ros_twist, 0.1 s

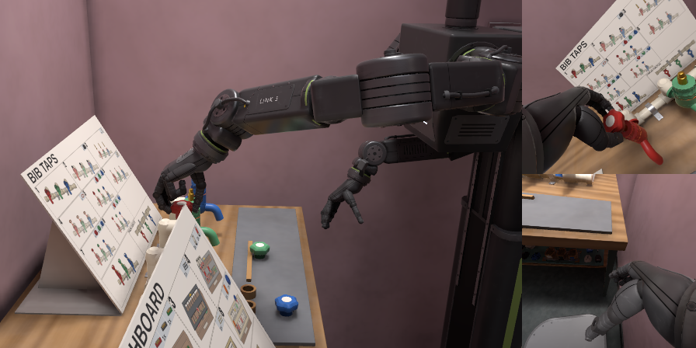R 208 -197 -25, -3 54 -84, 84 -44 -31, 81, tips 13 -10 103, 18 89 104, 3 90 105, -11 90 102, -24 88 86. L 612 171 182, 0 0 -100, -99 10 0, 34, tips 12 -16 104, 20 -63 105, 4 -62 105, -9 -36 47, -18 -35 43. Camera 573 1100 570, -10 -94 -33, -99 10 3

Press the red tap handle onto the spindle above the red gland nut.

right_twist: {linear: {x: -0.004, y: 0.000, z: 0.001}, angular: {x: 0.00, y: 0.00, z: 0.00}}
right_gripper: {position: 0.081}
right_thumb: {thumb_x: 0.000, thumb_y: 0.000, thumb_z: 0.000}
right_index: {index_x: 0.000, index_y: 0.000, index_z: 0.000}
right_middle: {middle_x: 0.000, middle_y: 0.000, middle_z: 0.000}
right_ring: {ring_x: 0.000, ring_y: 0.000, ring_z: 0.000}
right_little: {little_x: 0.000, little_y: 0.000, little_z: 0.000}
left_twist: {linear: {x: 0.001, y: 0.002, z: 0.024}, angular: {x: 0.00, y: 0.00, z: 0.00}}
left_gripper: {position: 0.019}
left_thumb: {thumb_x: 0.000, thumb_y: 0.000, thumb_z: 0.000}
left_index: {index_x: 0.000, index_y: 0.000, index_z: 0.000}
left_middle: {middle_x: 0.000, middle_y: 0.000, middle_z: 0.000}
left_ring: {ring_x: 0.000, ring_y: 0.000, ring_z: 0.000}
left_little: {little_x: 0.000, little_y: 0.000, little_z: 0.000}
